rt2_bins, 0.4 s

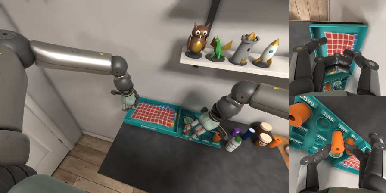R 559 -135 81, 16 16 -97, -70 72 0, 27, tips 0 -23 145, 23 78 145, 0 21 146, -23 78 145. L 578 241 116, 31 0 -95, 95 -1 31, 0, tips 0 22 137, 23 -32 146, 0 20 110, -23 20 110. Base. Camera 134 26 650, 69 22 -69, 31 -95 0

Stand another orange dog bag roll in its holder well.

0 127 128 122 128 128 128 231 128 128 128 128 128 128 128 128 128 128 128 128 128 128 128 128 128 128 255 128 128 128 128 128 128 128 128 128 128 128 128 128 128 128
